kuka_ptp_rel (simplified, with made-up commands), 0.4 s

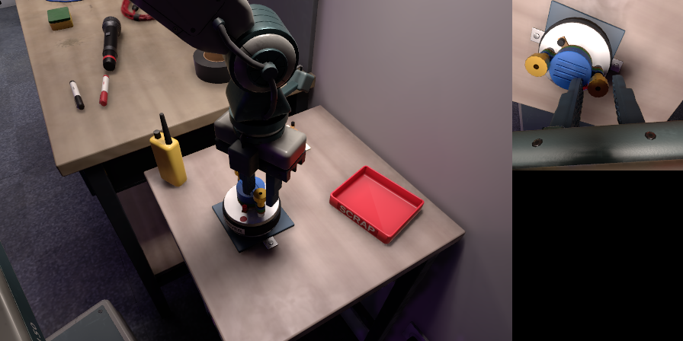R joints 2 27 -18 111 12 44 139, 507 -132 101, 0 0 -100, 24 -97 0, 30. Torso joints 362. Base. Camera 281 -396 511, 44 53 -73, 75 -66 -2

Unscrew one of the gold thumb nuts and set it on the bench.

PTP_REL {A1 4.19, A2 -0.50, A3 5.24, A4 -0.03, A5 -3.57, A6 -0.23, A7 -19.92}
GRIP(0.2)
